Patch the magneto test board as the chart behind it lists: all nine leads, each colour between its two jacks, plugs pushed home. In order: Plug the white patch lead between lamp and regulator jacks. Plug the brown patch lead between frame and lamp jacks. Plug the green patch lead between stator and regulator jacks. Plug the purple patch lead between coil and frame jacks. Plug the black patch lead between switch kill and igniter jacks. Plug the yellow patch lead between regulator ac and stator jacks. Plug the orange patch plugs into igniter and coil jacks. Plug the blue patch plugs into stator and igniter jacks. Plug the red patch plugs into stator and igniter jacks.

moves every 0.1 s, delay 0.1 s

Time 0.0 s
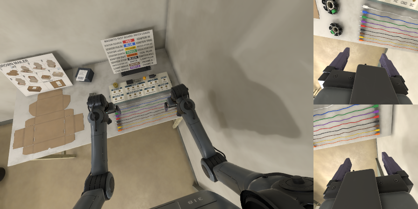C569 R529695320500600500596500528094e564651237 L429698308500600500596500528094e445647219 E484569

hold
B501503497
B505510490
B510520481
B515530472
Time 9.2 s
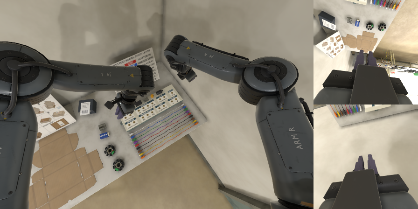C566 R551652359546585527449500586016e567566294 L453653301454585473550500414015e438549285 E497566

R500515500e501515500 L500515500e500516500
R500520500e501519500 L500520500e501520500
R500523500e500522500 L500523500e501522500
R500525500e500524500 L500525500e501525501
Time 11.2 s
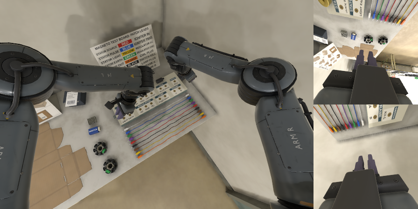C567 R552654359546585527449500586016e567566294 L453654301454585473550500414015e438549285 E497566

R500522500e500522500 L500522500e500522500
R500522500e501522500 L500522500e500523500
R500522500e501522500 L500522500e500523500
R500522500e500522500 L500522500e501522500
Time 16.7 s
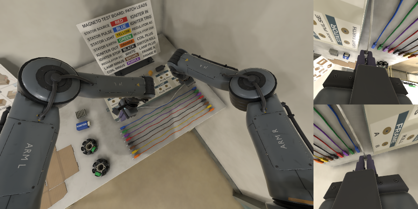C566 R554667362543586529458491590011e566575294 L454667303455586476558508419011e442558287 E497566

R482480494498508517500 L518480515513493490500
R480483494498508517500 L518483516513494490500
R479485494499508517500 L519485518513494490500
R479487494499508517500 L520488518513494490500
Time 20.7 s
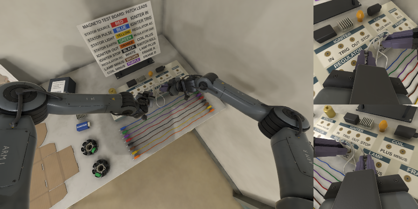C566 R508671352432568529541501591011e603602276 L491670342519567571597500474011e415576282 E497566

R508515491 L497509491
R503507496499501498500 L499504496499499501500
R499500501501501500500 L500498502501498499500
R498498502501501501500 L501497503
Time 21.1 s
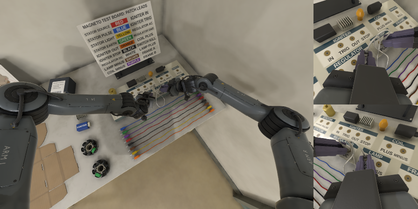C566 R508671352432567530541500591011e603602276 L491671342519567571597500474011e416576282 E497566

hold
R498498502
hold
R498498502501500501510 L501497502502500499510
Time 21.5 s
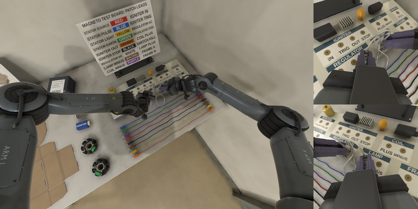C567 R508671353433567531541500591011e602602277 L491671343518568571597500475011e415576283 E497566

R499499501500500501509 L500499501501500500509
R500501500 L500500500
R500501500500500500500 L499501500
hold
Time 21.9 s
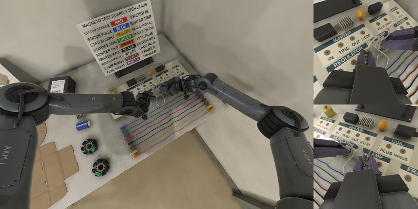C566 R508671353432567531541500591021e602602277 L491671343518568572597500475012e416577283 E497566

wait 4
L500500500
hold
hold
R505489498 L499489494e496491500
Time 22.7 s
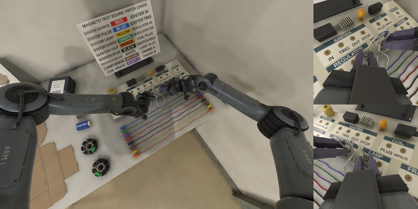C567 R508671352433567531542500591020e602602277 L491671343518567572597500475020e415577283 E497566

R511477495500499499500 L497477488499501500500e490484497
R517474493501496494500 L497474483495503503500e489481497
R519477491501494489500 L497477479491505507500e494480500
R522481490500492486500 L496481475489507509500e498479500
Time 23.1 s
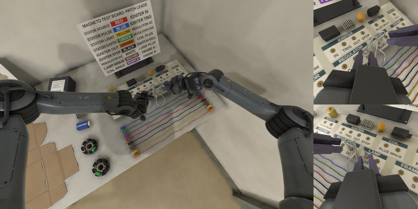C567 R513663351435570529539498592020e607597276 L490663338518570569596501473020e412571282 E497566

R525484490500491484500 L494485472488507510500e501479499
R526488489501491484500 L493489470487507510500e505481502
R527492488501490484500 L494492468486507510500
R529496488500490483500 L494495467486507510500
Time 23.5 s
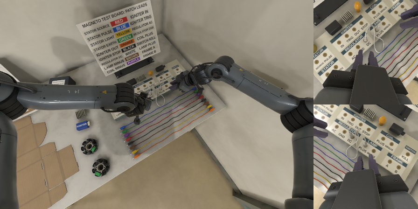C566 R523656346448582523526489596020e611586278 L487656326514583554592509462020e412562281 E497566

R529497488500491483500 L494497466487508511500
R529500488501491484500 L493501465487508511500e513488503
R530503488501491483500 L494503465487507510500e513490503
R531505488501491483500 L494506465487508510500e512494503
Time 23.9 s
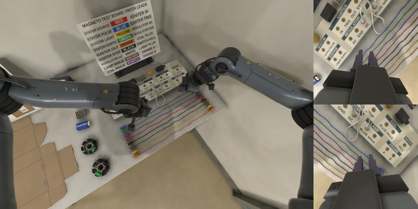C566 R536655341467593518509483598020e612579278 L484655311506593536585514450020e415556282 E497566

R530507488500491484495 L493507466487508510495
R530509489500491484500 L493509465486507510500
R528511490501491483500e497489503 L494511466486507510500
R526512490501491483500e495485505 L494512468487508510500e523500505
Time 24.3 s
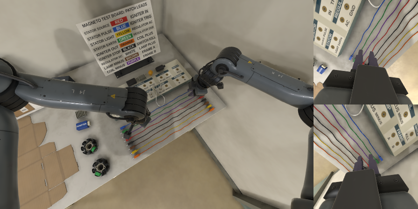C567 R550657335489598516491482598020e613575279 L481657296495598517577515437020e421555284 E497566

R526513491501491484500e492483505 L493513470487508510500e528494504
R525514491501491484500e491486506 L494514472487507510500e529499504
R523514492501491484500e487488508 L494515474487507510500e527508504
R521515493501491484500e483491509 L494516476487508510500e527508504
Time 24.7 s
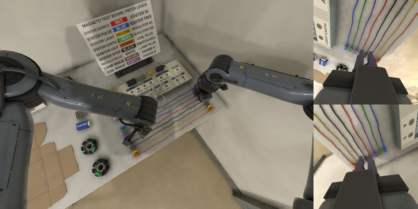C566 R561663331511598518473485595015e610569281 L479663282480598499566512426015e431555286 E497566

R519516494501491484500e482498510 L495516479488508510500e534506502
R516517495501492483500 L496516483488507510500e534508501
R513517496501492484500 L496517485487507509500
R509517498501492486500 L496517489489507508500
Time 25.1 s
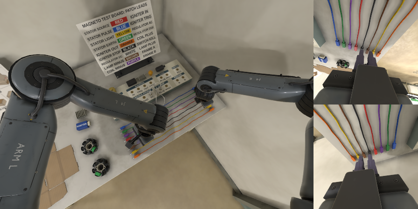C567 R570671329532592523457493590015e602568285 L476671273465592483556507417015e445559287 E497566

R507516499501493488500 L497516493491506507500
R503510499501496493500 L498509497495503504500
hold
L500500501500500500500
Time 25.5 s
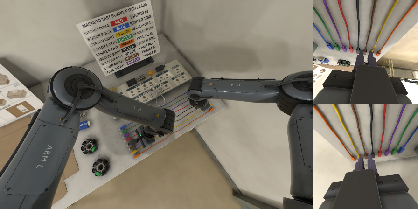C567 R573677328545585528448499585015e594572288 L475677269454585475549500413015e455566286 E497566

hold
R501500501500500499500 L499500499499500501500
R507501504502501495500 L492501497498500505500
R513502508504501492500 L486502494496499508500
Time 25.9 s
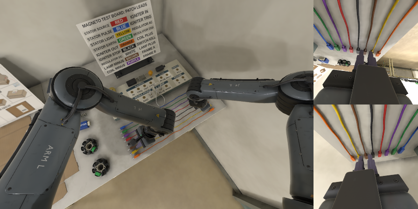C567 R573677328545585528448500585015e594572289 L475677269454585474549500413015e455566286 E497566

R514504509506501491500 L486505492494499510500
R512507507506501491500 L488508493495500510500
R507511504503501494500 L493511496497500506500
R503512502 L497512498
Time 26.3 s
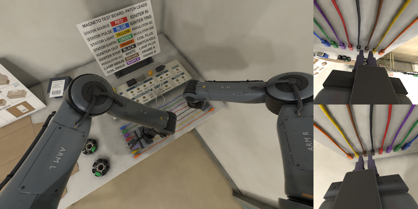C566 R579679332556576533449500586015e588576290 L469679266443575468549500413015e460571285 E497566

R501508501 L499508500
hold
hold
R500500500500500500485 L500501500500500499485
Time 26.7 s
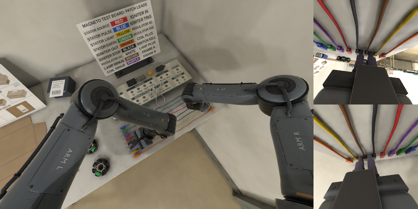C567 R580682332558574533450500587015e586579290 L468682266441574467549500413015e462575284 E497566

hold
hold
hold
hold
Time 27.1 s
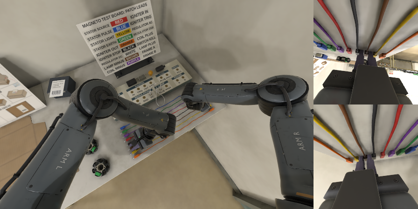C567 R580682332558574533450500587011e586579290 L468682266442574467549500413015e461575285 E497566

hold
hold
L501500499500500500500
hold
hold
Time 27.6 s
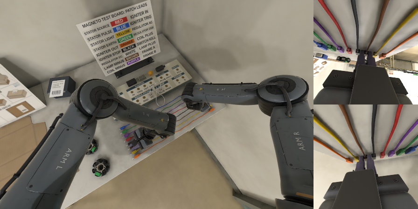C567 R580682332558574533450500587011e586579290 L468682266442574467549500413011e461574285 E497566

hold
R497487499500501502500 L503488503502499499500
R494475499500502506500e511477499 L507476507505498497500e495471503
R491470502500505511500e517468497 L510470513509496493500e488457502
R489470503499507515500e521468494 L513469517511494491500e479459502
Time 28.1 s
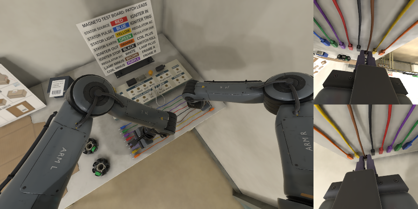C567 R578677332555577533451498587011e589574290 L470677267444577469551502414011e460568285 E497566

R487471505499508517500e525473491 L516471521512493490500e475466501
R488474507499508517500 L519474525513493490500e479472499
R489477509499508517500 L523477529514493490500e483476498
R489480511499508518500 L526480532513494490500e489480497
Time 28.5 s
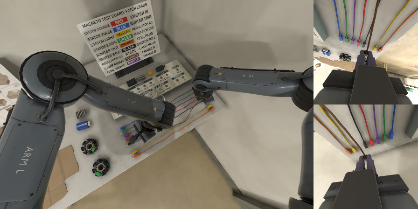C566 R573664334539588526463488592011e599562286 L477664277459589480560510420012e451553285 E497566

R491482513499507518500 L528483536513494489500
R493485515499507517500 L531485538514493489500
R494488516499508517500 L534488539514493490500
R494490517499508517500 L535490541514494490500
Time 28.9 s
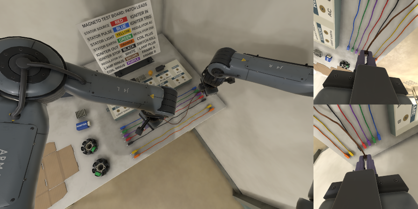C567 R569656339516596522478482596011e608559281 L489656292475597496570515430011e447546284 E497566

R496492517499508517500 L537492542514494489500
R497495518499508517500 L537494543514493489500
R496497519500507518500 L537497543513493490500
R495498519500507517500 L535499543514494490500
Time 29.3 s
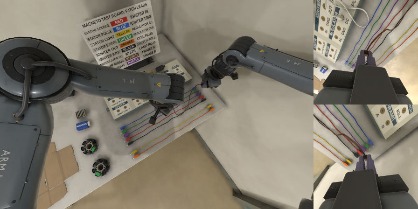C567 R567653347494598519496481598011e613562278 L505652311490598515579517441011e451547284 E497566

R493500519499508517500 L533501542514494489500
R490503519499508517500 L528502542514494489500e505524504
R486504518500508517500 L522505540514494490500e501529505
R483505518500508517500 L517507538514493490500e499524503
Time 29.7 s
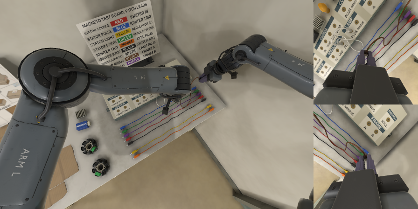C566 R564653356470593520512483598011e615567277 L520652330503594534587515452011e456554285 E497566

R479507517499508517500 L510508536514493489500e496516502
R474509516499508518500 L503510533514494489500
R469511515500508518500 L495511530514494490500
R467512513500508517500 L490513526514494490500e478525503
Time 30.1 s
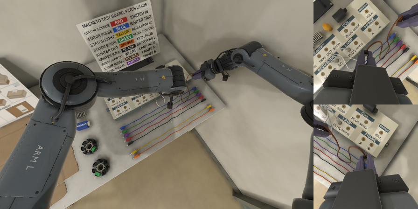C566 R554656363450583524528490595011e613576278 L525656346512584553593509464011e454563286 E497566

R467513511500508517500 L486514522514494490500e474526503
R468514509500507515500 L483516517513494490500e474525501
R476516506500504509500 L485518511508497494500e480524499
R484516503 L489518506
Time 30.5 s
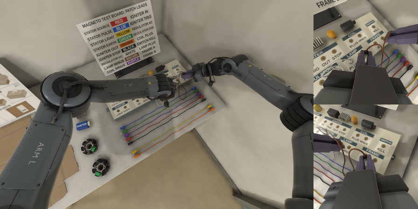C567 R540661368434569530540499592011e608587279 L519661356518569571597501475011e445573287 E497566

R493510502 L495511503
R498504500500500500500
R501500500
hold
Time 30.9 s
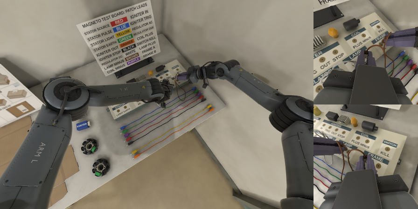C567 R536666369432567531541500591011e605591280 L516666358518567572597500475011e442578287 E497566

hold
hold
R500501500 L500502500
R500503500 L500503500
R500506500 L500505499
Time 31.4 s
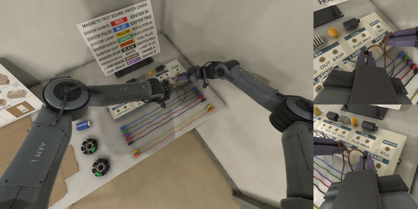C567 R536666369432567531541500591011e605591280 L516666358518567572597500475011e442578287 E497566

R500507500 L500506499
L500505499
hold
R500502500
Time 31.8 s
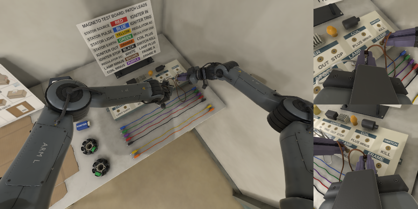C567 R536668369432566530541500591011e604592280 L516668358518566572597500475011e442579286 E497566

hold
R501503499 L499503499
R503511496498501498500 L498509496498500501500
R505519493497501497500 L497516493496500502500
R507520491497501496500 L496517491496501502500
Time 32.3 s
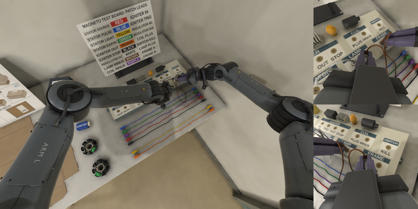C566 R536670369432567530541501591011e604593280 L516669358518567572597500475011e442580286 E497566

R508519489496501496500 L496516489496501502500
R507516490 L496514489
R507514490 L496511490
R503507496499500498500 L498505495499499501500
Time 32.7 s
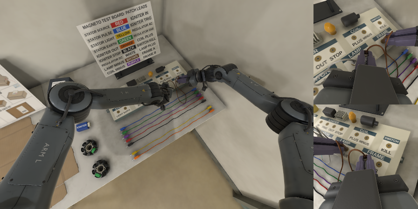C566 R536671368432567530541502591011e604594279 L516671357519567572597500474011e442581285 E497566

R499500501502500500500 L500499500501498500500e505499500
R498498502 L501498502e504498500
Le502499500
hold
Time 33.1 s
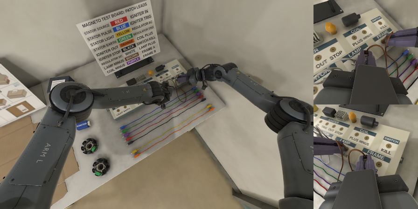C567 R536671369432567531541500591011e603593280 L516671358517567572597501476011e443581286 E497566

hold
R499499501500500501510 L501499500501501499510
R500500500500500501509 L500501500500501499509
R500501500 L500501499
L500501499500500500500
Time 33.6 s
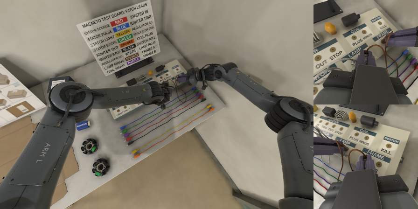C567 R536671369432567530541500591015e603593280 L516671358518567572597500475011e443581286 E497566

R500501499500500500500
hold
R501500500
hold
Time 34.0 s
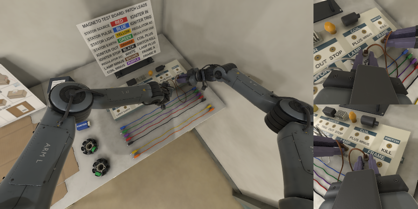C567 R536671369432567530541500591020e603594280 L516671358518567572597500475020e443581286 E497566

hold
hold
R504488498 L498489495
R508477496500499499500 L495477489499500501500e488481503
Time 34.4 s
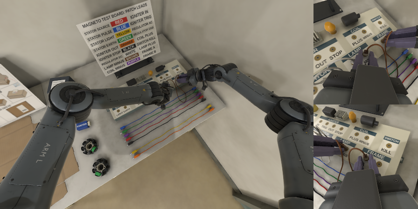C567 R536671369432567530541501591020e603594280 L516671357518567572597500475020e443581286 E497566

R512474494500497494500 L492474484496502503500
R512478492500494489500 L489477480491505506500
R512481492501492486500 L484481477488506509500
R511485491501491484500 L482485475487507510500
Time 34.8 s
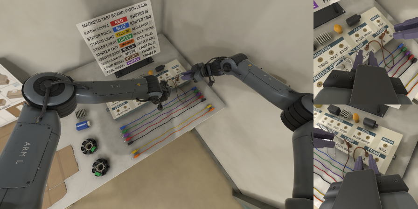C567 R541660366438574527535495593020e609585279 L512660349517574565595504470020e436572287 E497566

R512489490500491484500 L481489473487507510500e491478499
R511492490500491484500 L479491471487507510500e492480499
R510495491501491483500e492478507 L477495470486507510500e490483497
R510498491501491483500 L475499469486507510500e492486498
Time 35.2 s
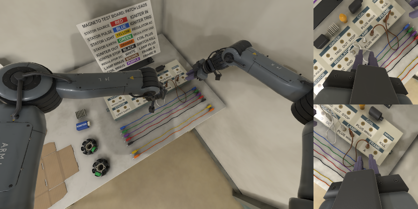C566 R547655362455587521520487597020e609575281 L503655337512587548590511459020e431563286 E497566

R509499491500491484500 L474500469487507510500
R510503490500491484500 L473503469487507510500
R509505491501491484500 L473506469486507510500
R508507491501492483495 L472507469486507510495
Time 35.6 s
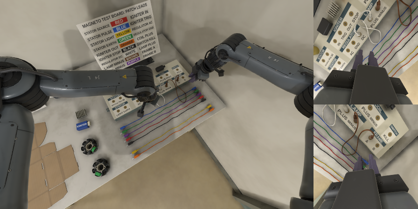C566 R551656358475595517503483598020e605568284 L492656323502596529583514447020e427558285 E497566

R507509491500492483500 L472509469486507510500
R507510492500491484500 L473511470486507510500e501499500
R508512493501491484500 L474513472486507510500e504495500
R507513493501491484500 L476513473487508510500e511493501
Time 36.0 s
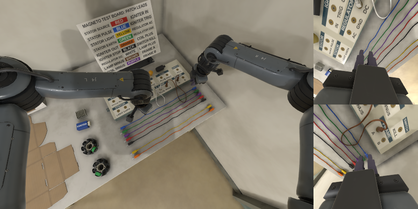C566 R555660354497599516485483598015e598565287 L480660310490599509575514435015e425557285 E497566

R506514493501492484500 L477514474487507510500e513497502
R506515495501492483500 L477514477487507509500e511502502
R506516495501491483500 L479516479487507509500
R504516496501491484500 L481516481487507510500
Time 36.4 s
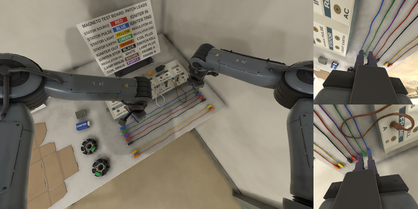C566 R557666351520596519469488594015e589565290 L470666299476597492565510425015e429556286 E497566

R505517497500491484500 L485517484487507510500e526509504
R505517498501492484500 L488517487487507510500e533508503
R503516499501493485500 L491517492489506509500e534514501
R502517498500493488500 L494516494491505507500e526518500
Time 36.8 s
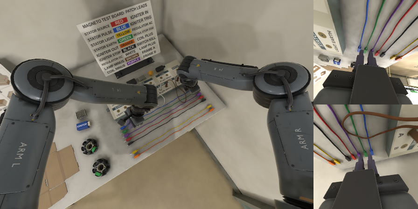C566 R559674350539589524455496589015e577569293 L463674293460589477556503417015e440561287 E497566

R501509500501496493500 L496509497495503504500e514511500
R501503500 L499503499e505503500
hold
hold
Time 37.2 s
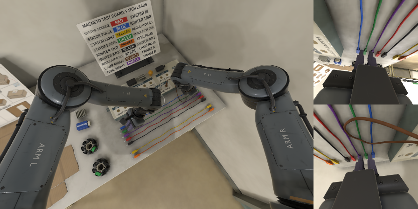C567 R560677350546585526450500587015e571574293 L462677292455585472553500415015e447566287 E497566

R507501504502500496500 L493501495497501504500
R513502508504500492500 L487502491495502508500
R514505508505501490500 L486505491494502510500
R512508507506501490500 L488508493494502509500
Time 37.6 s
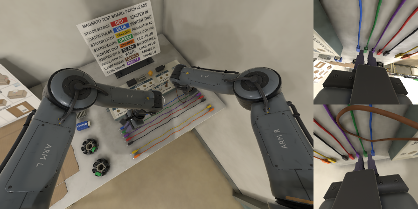C567 R564678352552580530450500587015e568575293 L458678289448580469551500414015e450568287 E497566

R507511504 L492511496497501506500
R503512502 L496512498
R501508501 L500508500
hold
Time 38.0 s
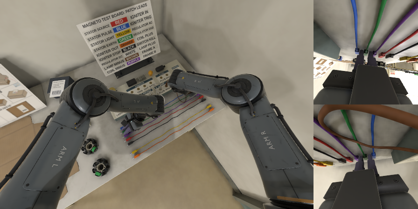C567 R566683354558575532451500587015e563581293 L455683288442574466550500413015e456575286 E497566

L500500500
R500500500500500500485 L500500500500500500485
hold
hold
hold
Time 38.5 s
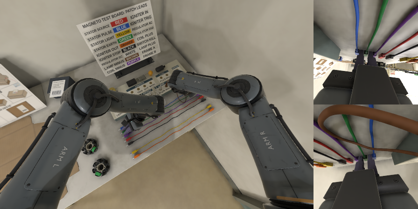C567 R566683354558575533451500587015e563582293 L455683288442574467550500413015e456575286 E497566

hold
hold
hold
hold
R502487498 L501488498e500486501
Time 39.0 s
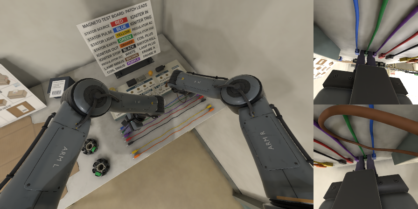C567 R566683354558575532451500587011e563582293 L455683288442574467550500413011e456575286 E497566

R504475494 L504476494e500471501
R512475483 L511475483e500474501
R518480471500501500500 L517479471500500499500e502476499
R513478473500503505500 L517479474504498496500e498469498
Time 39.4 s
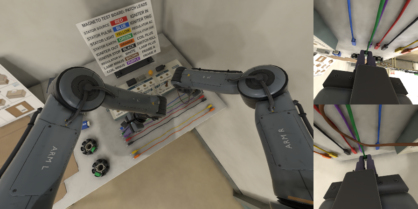C566 R570673348558575533451500587011e571574293 L459673282442575467550501413011e456566286 E497566

R504477481500506510500 L512477486508496494500
R493475489500508514500 L507475498510494492500
R484477493500509516500 L504477504512493491500
R479481493500509517500e518479493 L502481506512493490500
